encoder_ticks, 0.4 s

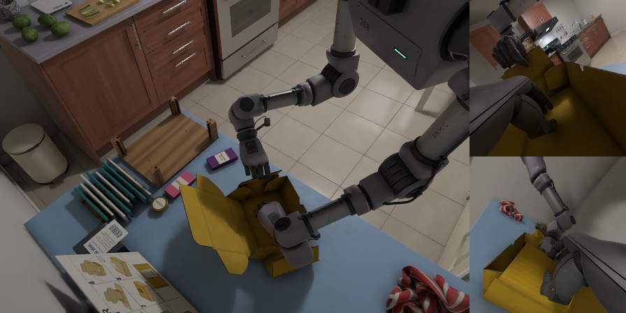R joints -9 -5 102 52 -91 -87, 322 -62 122, 1 34 -94, 4 94 34, 0, tips 15 34 107, 21 53 111, 5 45 63, -12 43 55, -28 40 51. L joints -1 -7 72 57 -78 -104, 324 22 23, 1 -41 -91, -4 91 -41, 18, tips 15 -31 124, 22 -65 125, 5 -64 125, -12 -65 122, -32 -66 110. Torso joints 736. Base. Camera 548 478 963, -16 -61 -78, -94 32 -6
1947,1986,3209,2635,1017,1064,0,15,34,107,21,53,111,5,45,63,-12,43,55,-28,40,51,2038,1973,2872,2694,1164,864,18,15,-31,124,22,-65,125,5,-64,125,-12,-65,122,-32,-66,110,736,0,0,2048

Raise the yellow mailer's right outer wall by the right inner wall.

1949,1998,3204,2650,1018,1061,0,17,48,102,20,35,96,5,46,64,-12,42,56,-27,40,51,2046,1976,2842,2704,1176,841,46,10,-3,125,22,-65,125,5,-65,125,-13,-66,122,-32,-66,110,735,0,0,2048
